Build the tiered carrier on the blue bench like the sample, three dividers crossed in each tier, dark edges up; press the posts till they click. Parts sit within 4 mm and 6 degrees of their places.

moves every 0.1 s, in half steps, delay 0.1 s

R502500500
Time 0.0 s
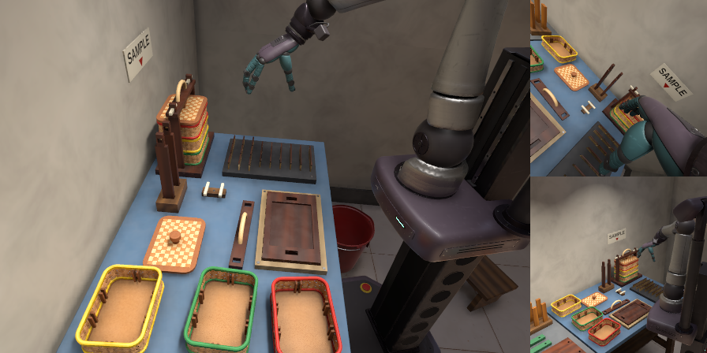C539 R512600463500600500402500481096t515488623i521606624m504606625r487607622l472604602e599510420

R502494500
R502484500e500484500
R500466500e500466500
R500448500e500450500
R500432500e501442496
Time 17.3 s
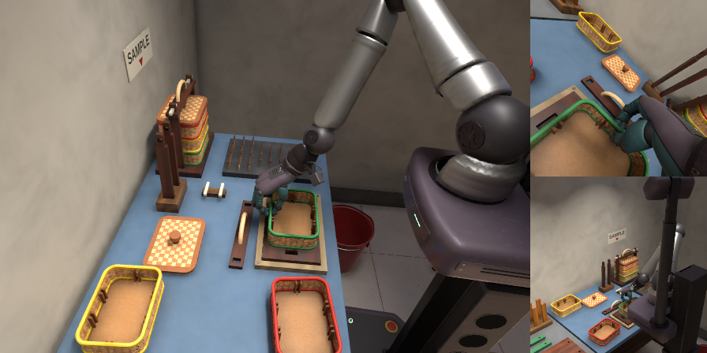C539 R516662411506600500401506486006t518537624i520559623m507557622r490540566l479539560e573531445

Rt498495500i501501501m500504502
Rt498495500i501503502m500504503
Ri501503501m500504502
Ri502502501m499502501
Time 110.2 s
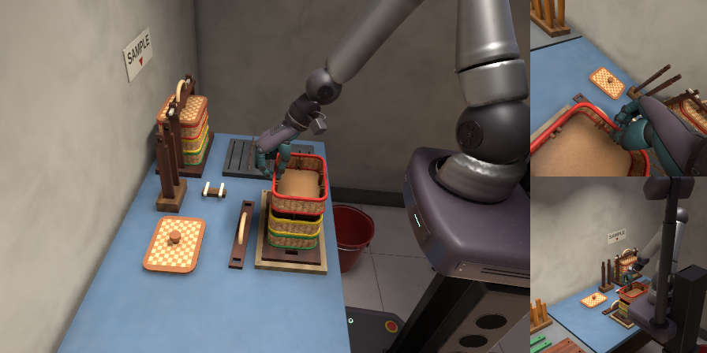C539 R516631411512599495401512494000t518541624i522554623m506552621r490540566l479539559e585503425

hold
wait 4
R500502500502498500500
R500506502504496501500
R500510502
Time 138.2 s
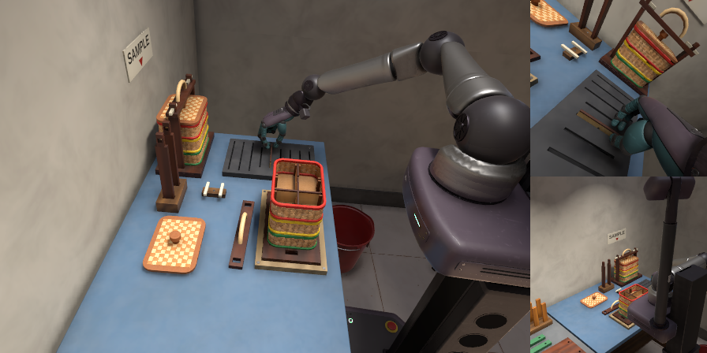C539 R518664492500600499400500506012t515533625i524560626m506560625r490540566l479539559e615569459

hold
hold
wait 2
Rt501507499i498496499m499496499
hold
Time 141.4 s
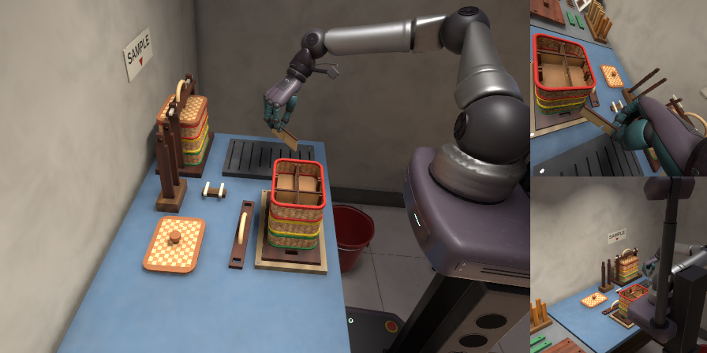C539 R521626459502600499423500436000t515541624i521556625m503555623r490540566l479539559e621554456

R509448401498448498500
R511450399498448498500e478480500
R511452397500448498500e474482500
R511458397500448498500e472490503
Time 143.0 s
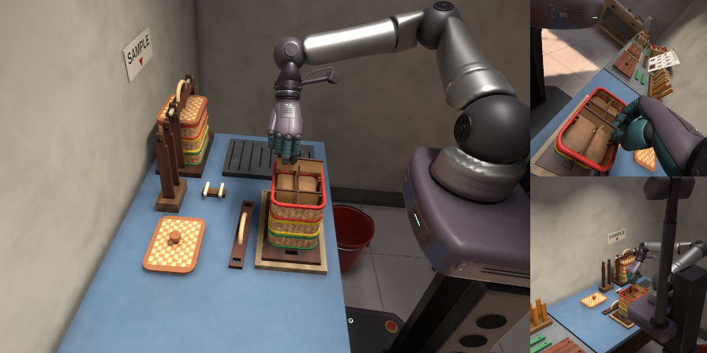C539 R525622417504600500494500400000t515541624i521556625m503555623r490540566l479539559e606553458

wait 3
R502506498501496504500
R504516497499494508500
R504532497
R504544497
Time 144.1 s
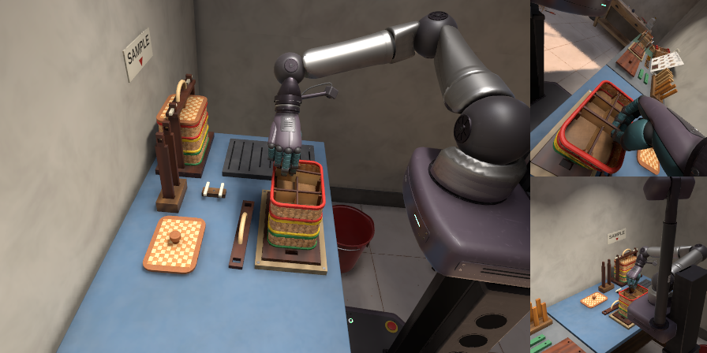C539 R525632417501600500497500400000t515541624i521556625m503555623r490540566l479539559e606559459

R502526498
R502514498
hold
hold
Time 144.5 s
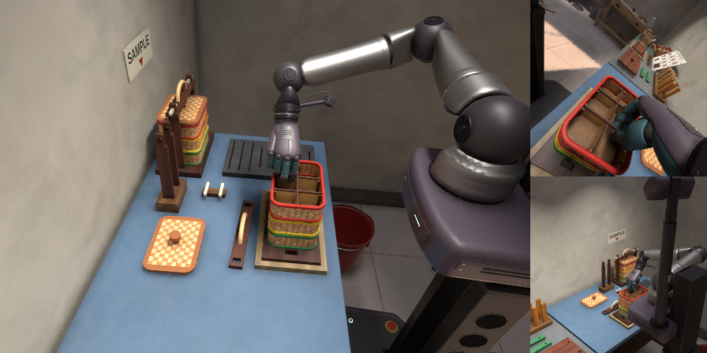C539 R525636417501600500497500400000t515541624i521556625m503555623r490540566l479539559e605561459

hold
Rt500508497i500496498m501497499
Rt500503499i500499500m500499500
Rt500499500i500501500m500501500
Rt500497500i500503500m499503500
Rt500497500
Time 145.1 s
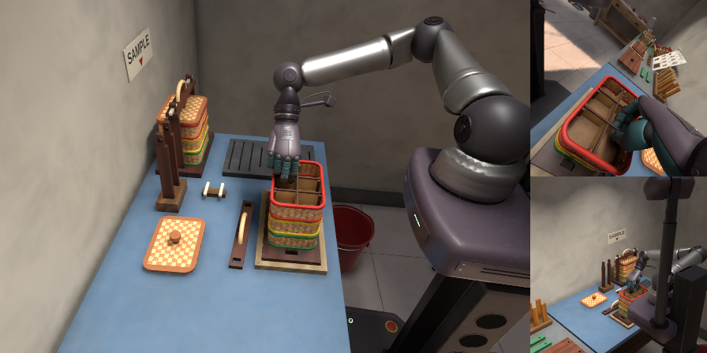C539 R525636417501600500497500400003t515539624i522558625m503557624r490540566l479539559e605562459

hold
Rt500496500m501500500
Rt500496500i501501501m502501501
hold
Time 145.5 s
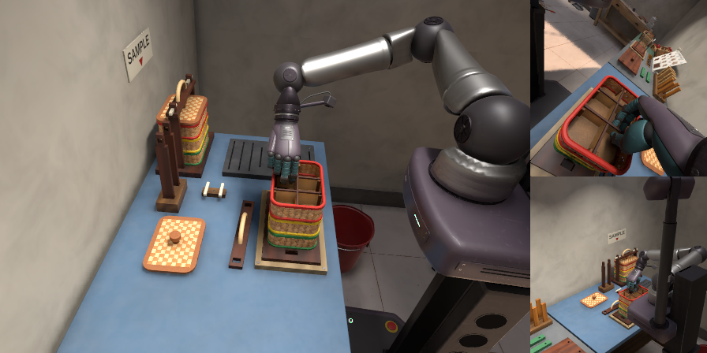C539 R525636417501600500497500400008t515536624i522559625m503558624r490540566l479539559e605562459

Ri501501500m502501501
Ri501500500m502501501
hold
Rt500499500
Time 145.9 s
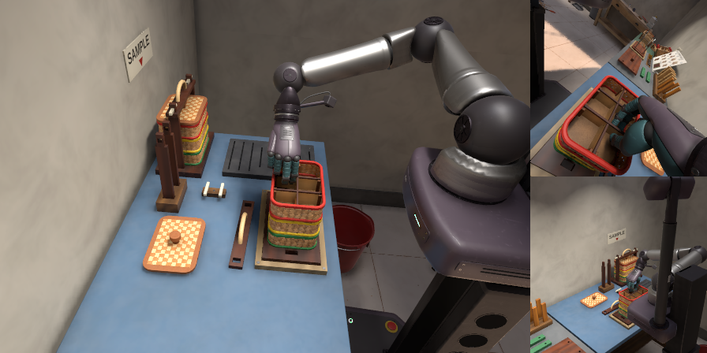C539 R525636417501600500497500400011t515534624i523560625m506560625r490540566l479539559e605562459

R502494498t500493500i500506500m500506500
R502476498t500485500i500515500m500515500
R500452498
R493436495500506500500
R480432491500514500500e503466495
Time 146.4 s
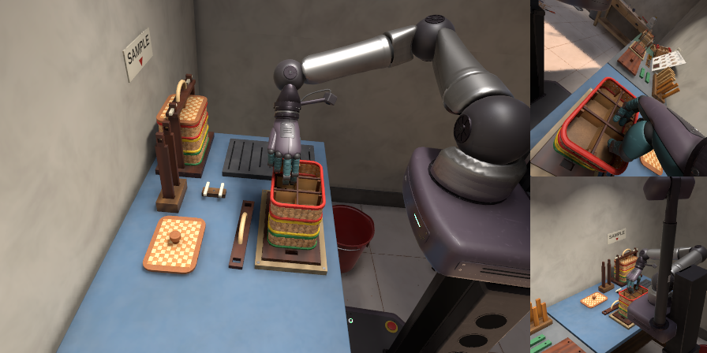C539 R525634417501600500497500400036t515521624i524573626m506573626r490540566l479539559e606560459

R452448480500526500500e477474496
R422472469500536500500e455484498
R398500461500542500500e433494497
R385520455500546500500e420500496
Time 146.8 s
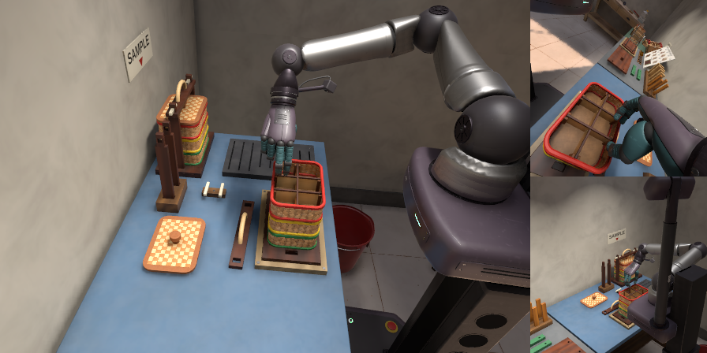C539 R517625414501600500483500401042t515519624i524575625m506575626r490540566l479539559e600555458

R382534453500548502500e411504491
R382542453500550502500e409504487
R382548453500550502500e404504482
R383550455500550502500e405500478
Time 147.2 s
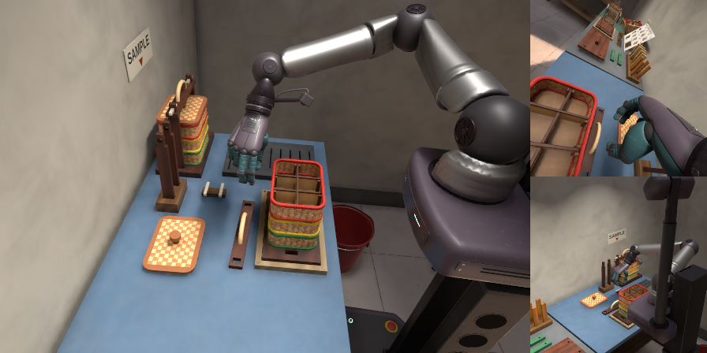C539 R498630407501600500458500409042t515519624i524575625m506575626r490540566l479539559e586555456

R383550455502548502500e397496469
R385550455502548502500
R385554455502548502500
R387558457501550504500
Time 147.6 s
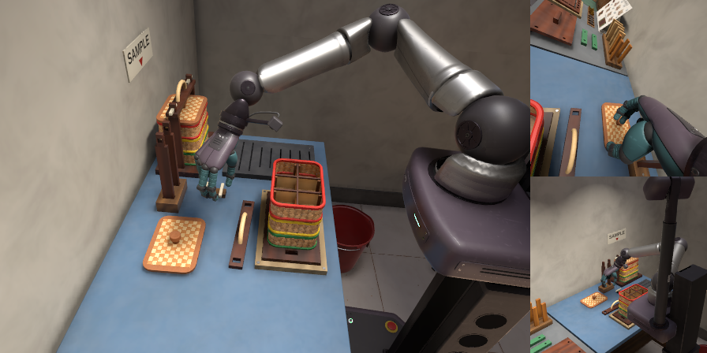C539 R480638401502600500436501423042t515519624i524575625m506575626r490540566l479539559e569555451

R391568458501550504500
R402576462503548504500
R424580471502544502500
R448580481502536502500
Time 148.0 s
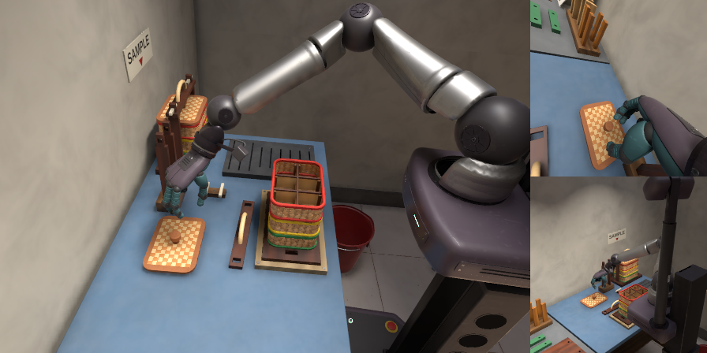C539 R463649394501600500418501443042t515519624i524575625m506575626r490540566l479539559e552552441

R472566489500524502500
R489550496
R498530498
hold
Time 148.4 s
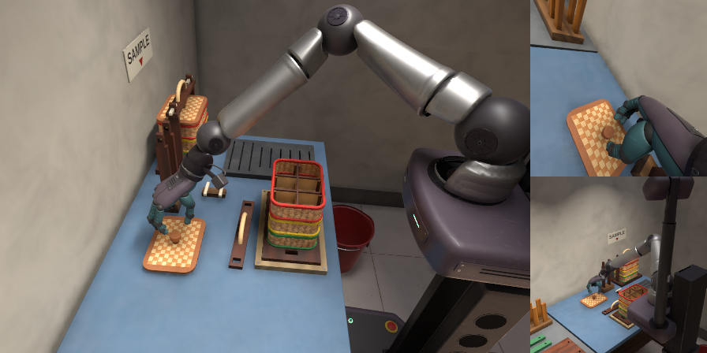C539 R458658392501600499411501454042t515519624i524575625m506575626r490540566l479539559e545553435

hold
hold
hold
R502510500502502502500
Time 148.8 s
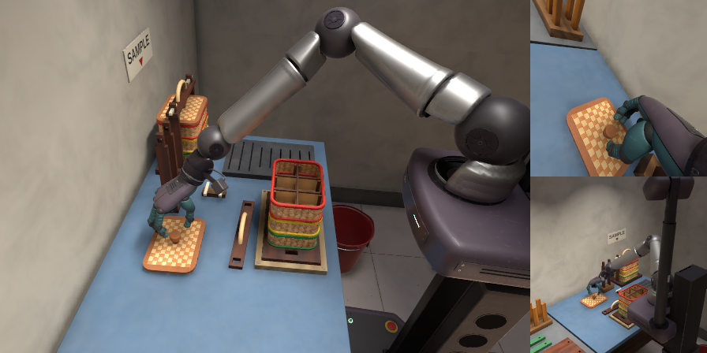C539 R457660392501600500411500454042t515519624i524575625m506575626r490540566l479539559e544554435

R502520500
R502530500
R502532502
R502528500
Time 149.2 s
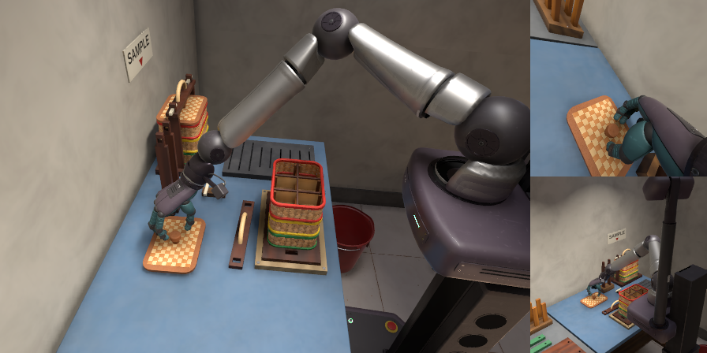C539 R457664392500600500411500455042t515519624i524575625m506575626r490540566l479539559e543554433

R502522500
hold
hold
hold
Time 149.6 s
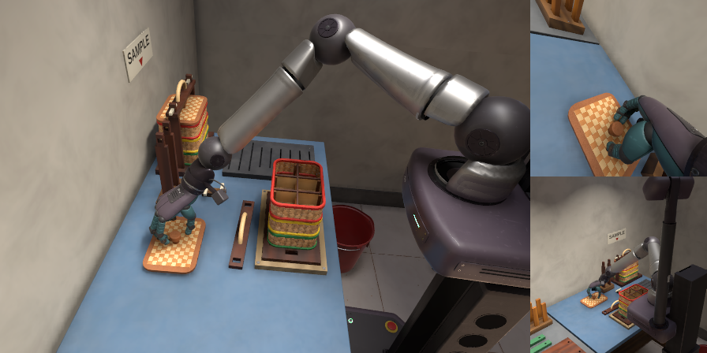C539 R457667392500600500411500455042t515519624i524575625m506575626r490540566l479539559e542557433

hold
Rt501507500i498496500m498496500
Rt500505501i499497501m498497501
Rt500505501i500497501m498497501
Rt500506501i500497501m498497501
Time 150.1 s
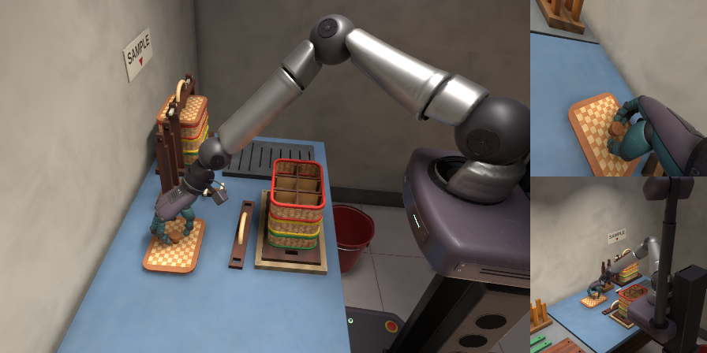C539 R457667392500600501411500455034t515523625i522573626m505572626r490540566l479539559e542557433

Rt500507500m499497501
Rt501508500i500497501m500497501
Rt501509499i500497500m500496500
Rt501509499i500497500m500495499
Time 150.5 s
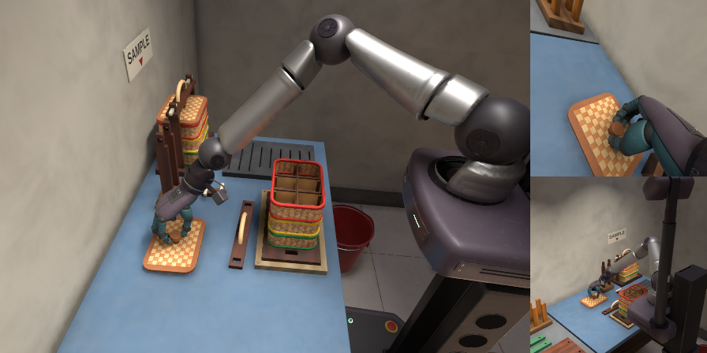C539 R457667392500600501411500455023t516531625i523570627m503569627r490540566l479539559e542557433

Rt501511498i499496500m500495499
Rt500512497m500495499
Rt500512497
R502500500t499512497
Rt499512497
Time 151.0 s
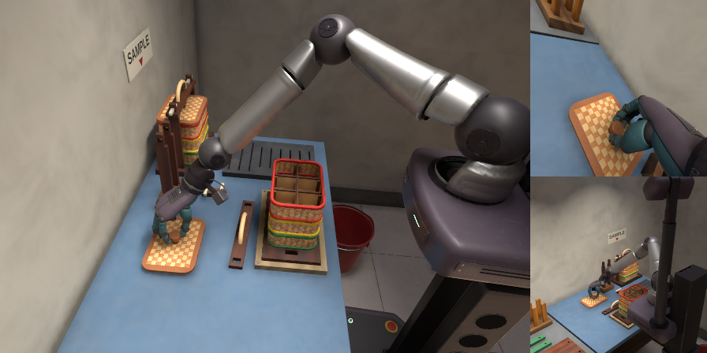C539 R457667392500600500411500455020t516534625i522571628m503568628r490540566l479539559e542557433

hold
R502496500
R502476500
R504448499e518468509
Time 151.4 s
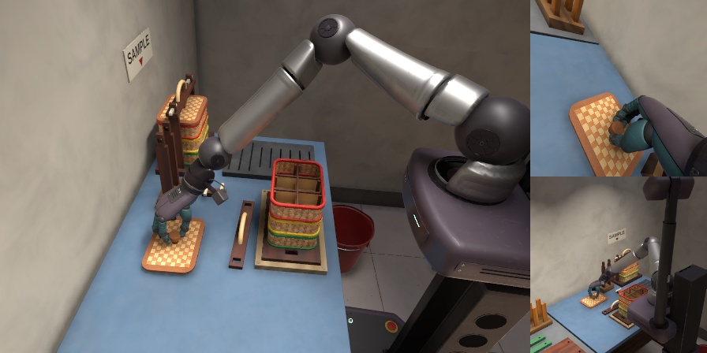C539 R457667392500600500411500455020t515534626i522571628m503568628r490540566l479539559e542557433

R511412502
R523384504
R540372509
R557370513
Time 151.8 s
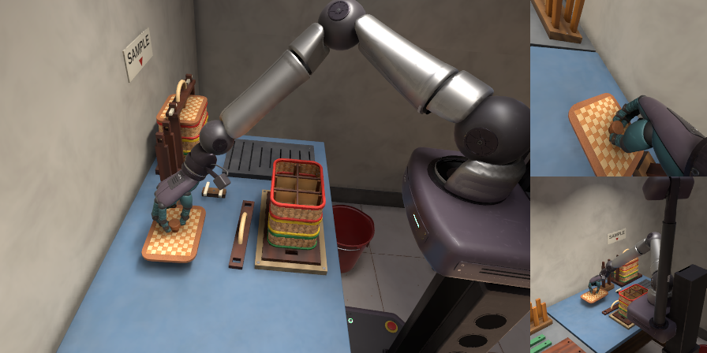C539 R460651393500600501411500455020t515535625i522571628m503568628r490540566l479539559e548545435

R574378518
R587388520
R599398523
R608406524
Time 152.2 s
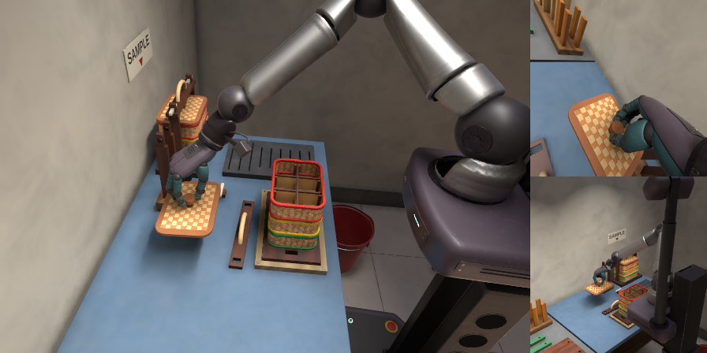C539 R470635396499600501411500455020t515535625i522571628m503568628r490540566l479539559e558533437

R614414527e628440525
R620422526e638450521
R624430527e645460518
R627434529500500500500e650468513
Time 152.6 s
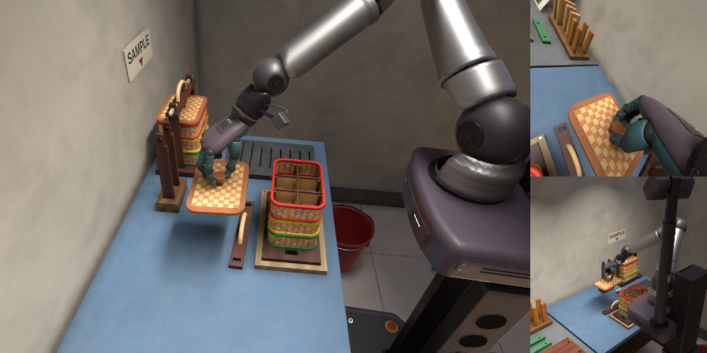C539 R488622400499600501411500455020t515535625i522571628m503568628r490540566l479539559e577522440

R629440531
R631444530
R633454530
R633464530
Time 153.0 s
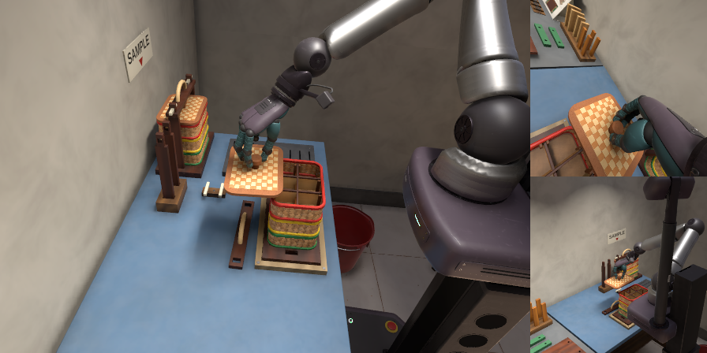C539 R508612405499600501411500455020t515535625i522571628m503568628r490540566l479539559e602517441

R625484529
R610506526
R582534518
R552554509e540532507
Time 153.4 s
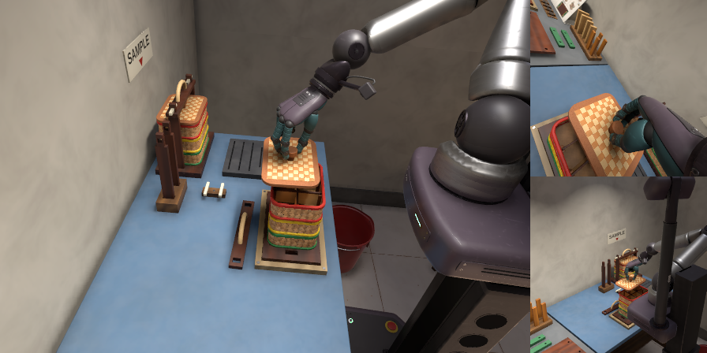C539 R529611409499600501411500455020t515535625i522571628m503568628r490540566l479539559e630520438

R527556503e508524513
R510546500e492516514
R504528499e489506508
hold
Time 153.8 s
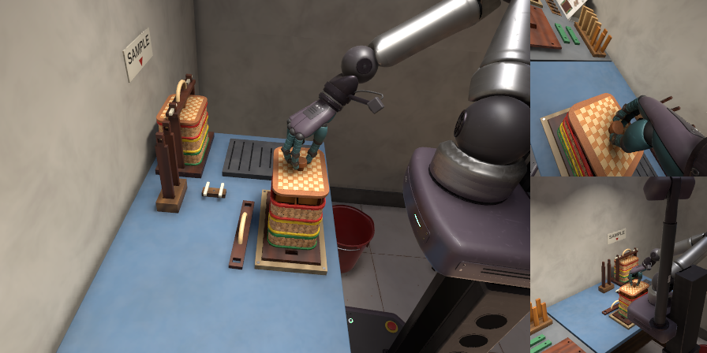C539 R532619410499600501411500455020t515535625i522571628m503568628r490540566l479539559e630523440

hold
hold
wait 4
R502502498496504503500
R502506498492508503500
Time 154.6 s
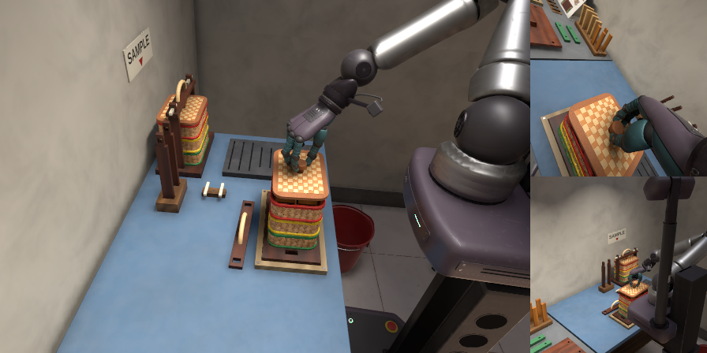C539 R532620410500600501411500455020t515535625i522571628m503568628r490540566l479539559e630523441

R502508498
R502508500496504503500
R502510500
R500510498
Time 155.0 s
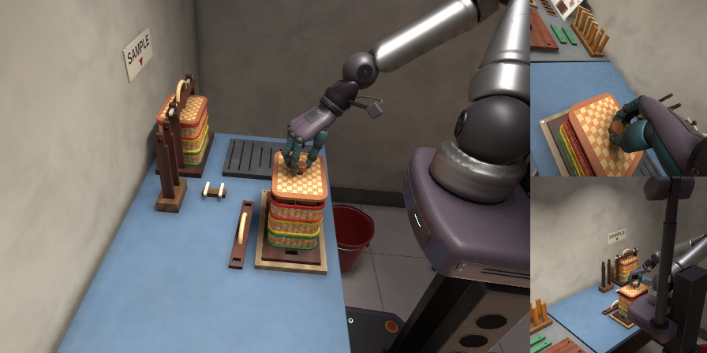C539 R532621410498600498409497458020t515535625i522571628m503568628r490540566l479539559e631525441

R500512498
R500512498
R502514500
R502512500
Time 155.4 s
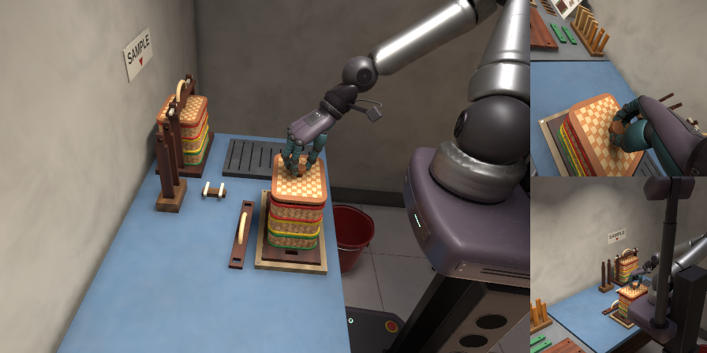C539 R532623410498600498409497458020t515535625i522571628m503568628r490540566l479539559e630525442

hold
hold
R500500498
hold
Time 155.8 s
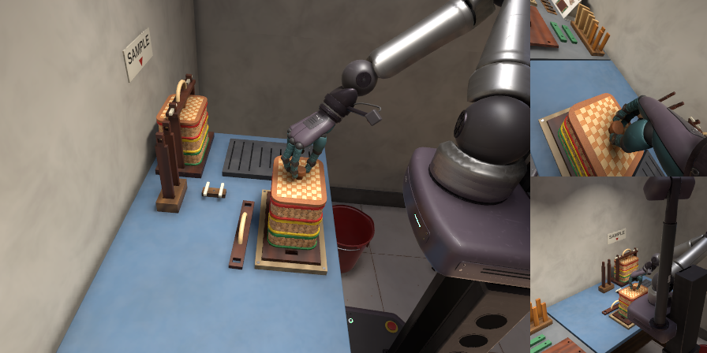C539 R532625410498600498409497458020t515535625i522571628m503568628r490540566l479539559e629525442

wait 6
Rt499502499i500497499m500497499
Rt501500500i500499500m500499500
Rt500498500i500502500m500502500
Rt500497500i499505500m500505500
Rt500489499i499508498m500509498
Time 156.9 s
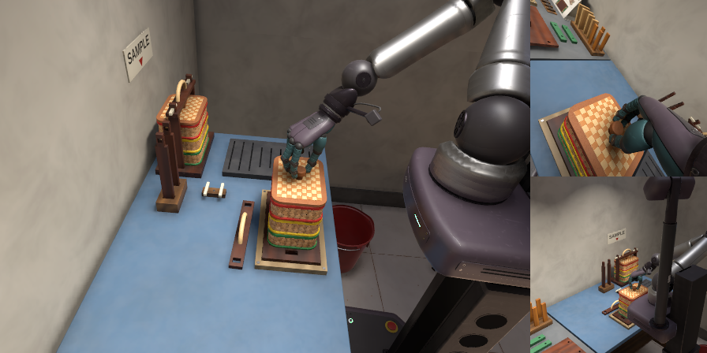C539 R532625410498600498409497458024t515532626i522572628m502570628r490540566l479539559e629525442

Rt500487499i500505498m502508498
Rt500491499i502500498m503501498
Ri502497499m503497499
Ri501497500
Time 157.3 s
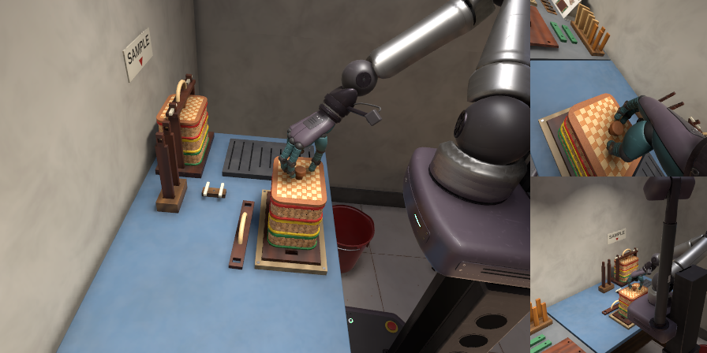C539 R532625410498600498409497458041t515520625i523576626m505576626r490540566l479539559e629525442

Ri500498500
Ri500498500
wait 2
R500478498t500501500i500499500m500499500
R500454500500502500500
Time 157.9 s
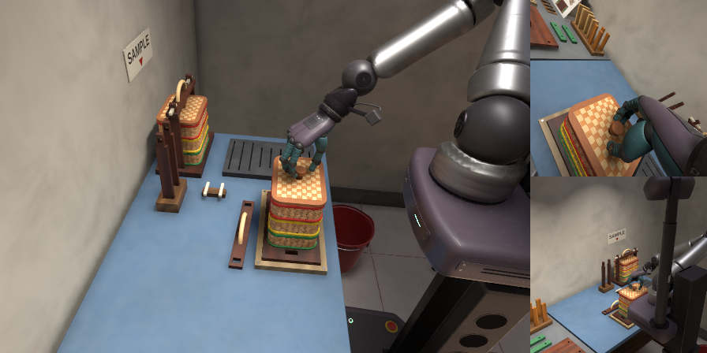C539 R532625410498600498409497458038t515520624i523573626m506574626r490540566l479539559e629525442

R492436503500512500500
R481432507500524500500
R462440513500536500500
R444454518500542500500
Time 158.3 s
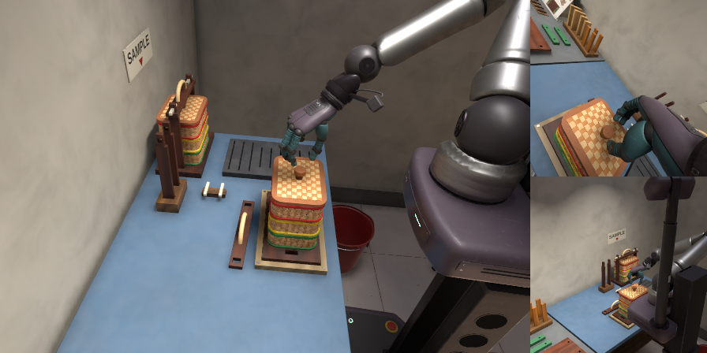C539 R531615411498600498406497465037t515521624i523573626m506573626r490540566l479539559e631521438

R431468522500546498500
R425476523500548498500
R421482526502550500500
R421484526502550500500
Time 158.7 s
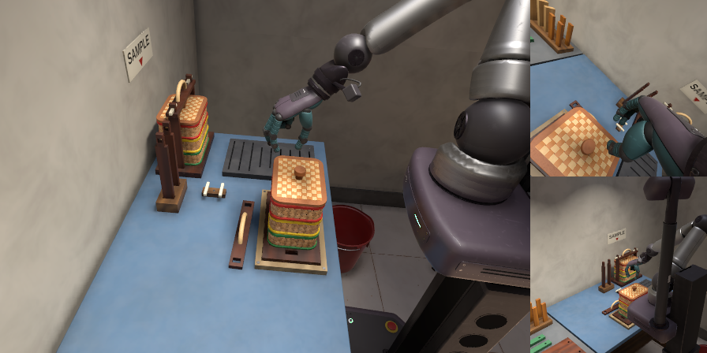C539 R519610415499600498400498492037t515521624i523573626m506573626r490540566l479539559e614502425

R422486528502550502500
R424486527502548502500
R426486527502546502500
R429486524502544502500
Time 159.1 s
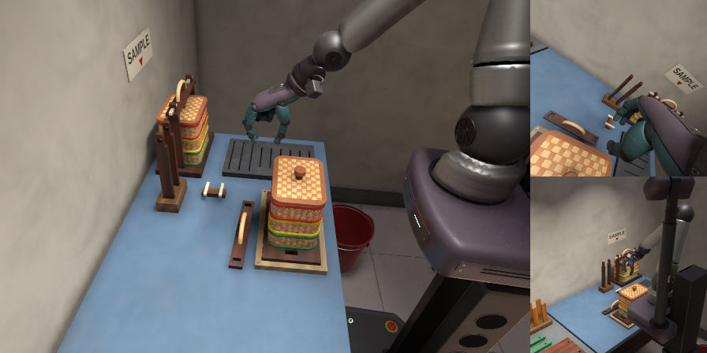C539 R507609419499600499402499519037t515521624i523573626m506573626r490540566l479539559e593492409

R431486524502544502500e400482404
R433486524502544500500e407492410
R431486526502544500500
R427486527502546500500
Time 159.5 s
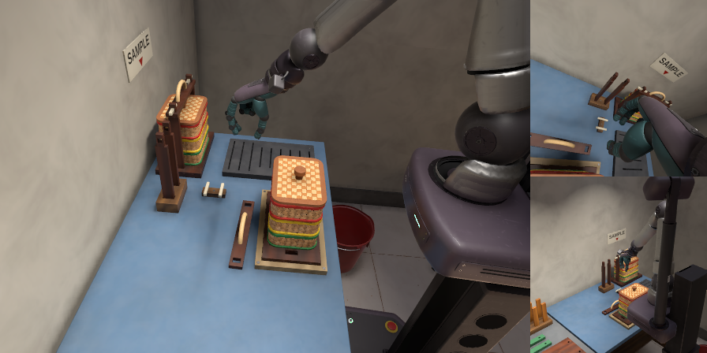C539 R496607423499600499409499541037t515521624i523573626m506573626r490540566l479539559e578490396

R426486527502548500500
R424486527502550500500
R422486528502550500500
R422488528502550500500
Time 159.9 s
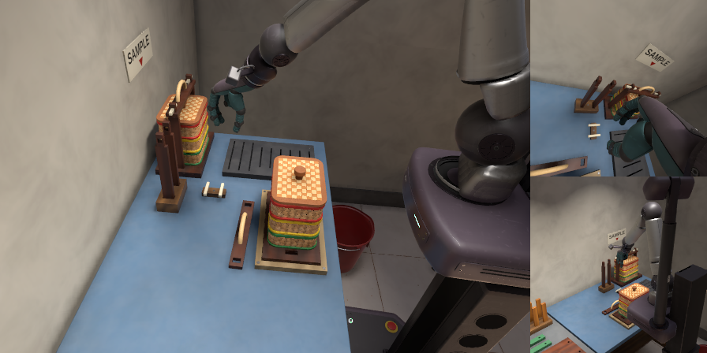C539 R483606427499600500423500564037t515521624i523573626m506573626r490540566l479539559e565493386

R422488528502550500500
R422490528502550500500
R422490528502550500500
R424490527500548500500
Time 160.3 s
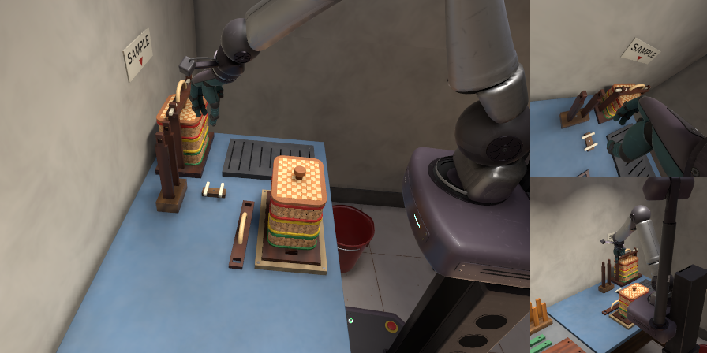C539 R471604432499600500443500582037t515521624i523573626m506573626r490540566l479539559e553499381

R424490527500548500500
R424492527500550500500
R422496528500550500500
R424500527500550500500
